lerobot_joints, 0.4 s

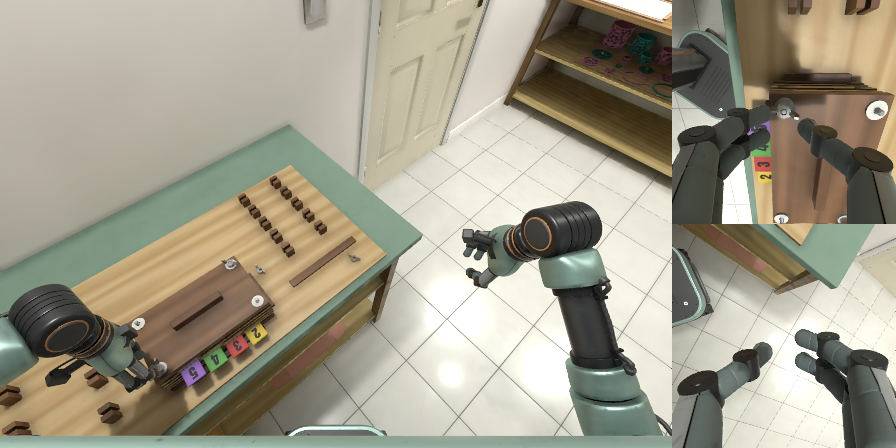R joints -1 22 122 28 -100 28, 453 -279 1046, 30 11 -95, 93 -25 27, 19, tips 0 -19 146, 12 18 147, -12 17 147. L joints -36 65 131 49 -77 -105, 272 363 988, 0 0 -100, 79 61 0, 23, tips 0 21 146, 12 -19 147, -12 -20 147. Torso joints 890. Base. Head 0 54. Camera 125 1 1641, 58 0 -81, 0 -100 0
{"right_j1.pos": -0.8, "right_j2.pos": 22.4, "right_j3.pos": 121.8, "right_j4.pos": 27.9, "right_j5.pos": -99.6, "right_j6.pos": 27.5, "right_grip.pos": 15, "right_thumb_x.pos": 0.0, "right_thumb_y.pos": -19.0, "right_thumb_z.pos": 145.8, "right_index_x.pos": 11.5, "right_index_y.pos": 17.5, "right_index_z.pos": 146.8, "right_middle_x.pos": -11.5, "right_middle_y.pos": 17.2, "right_middle_z.pos": 146.8, "left_j1.pos": -35.6, "left_j2.pos": 65.1, "left_j3.pos": 130.5, "left_j4.pos": 49.3, "left_j5.pos": -77.2, "left_j6.pos": -105.1, "left_grip.pos": 18, "left_thumb_x.pos": 0.0, "left_thumb_y.pos": 20.8, "left_thumb_z.pos": 145.7, "left_index_x.pos": 11.5, "left_index_y.pos": -19.0, "left_index_z.pos": 146.9, "left_middle_x.pos": -11.5, "left_middle_y.pos": -19.7, "left_middle_z.pos": 146.9, "t1.pos": 889.6, "forward.pos": 0.0, "left.pos": 0.0, "turn_left.pos": 0.0, "pan.pos": 0.0, "tilt.pos": 54.4}

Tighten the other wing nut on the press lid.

{"right_j1.pos": -1.0, "right_j2.pos": 22.1, "right_j3.pos": 122.2, "right_j4.pos": 27.6, "right_j5.pos": -99.9, "right_j6.pos": 27.5, "right_grip.pos": 15, "right_thumb_x.pos": 0.0, "right_thumb_y.pos": -19.0, "right_thumb_z.pos": 146.1, "right_index_x.pos": 11.5, "right_index_y.pos": 17.6, "right_index_z.pos": 146.9, "right_middle_x.pos": -11.5, "right_middle_y.pos": 17.3, "right_middle_z.pos": 147.1, "left_j1.pos": -36.3, "left_j2.pos": 66.3, "left_j3.pos": 130.5, "left_j4.pos": 49.7, "left_j5.pos": -76.1, "left_j6.pos": -104.5, "left_grip.pos": 18, "left_thumb_x.pos": 0.0, "left_thumb_y.pos": 20.5, "left_thumb_z.pos": 145.7, "left_index_x.pos": 11.5, "left_index_y.pos": -19.1, "left_index_z.pos": 146.9, "left_middle_x.pos": -11.5, "left_middle_y.pos": -19.6, "left_middle_z.pos": 147.0, "t1.pos": 889.6, "forward.pos": -3.1, "left.pos": 3.0, "turn_left.pos": 1.9, "pan.pos": 0.1, "tilt.pos": 54.4}
